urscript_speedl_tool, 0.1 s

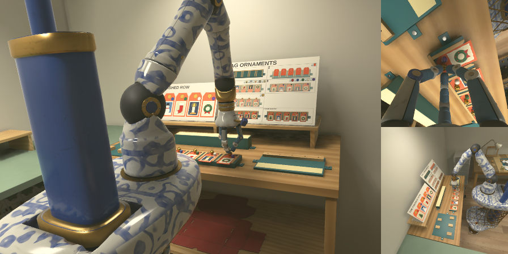R 117 346 1009, 1 100 -1, -100 1 -5, 8, tips 0 -12 147, 10 6 147, -10 6 147. Base. Camera 1248, -2 24 97, 100 9 0

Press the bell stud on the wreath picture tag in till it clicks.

speedl(in_tool([0.000, 0.000, 0.004, 0.00, 0.00, 0.00]), a=5)
rq_move(255)
set_thumb([0.000, 0.014, 0.001])
set_index([-0.012, -0.007, 0.008])
set_middle([0.017, -0.015, 0.008])
set_base([0.000, 0.000, 0.00])
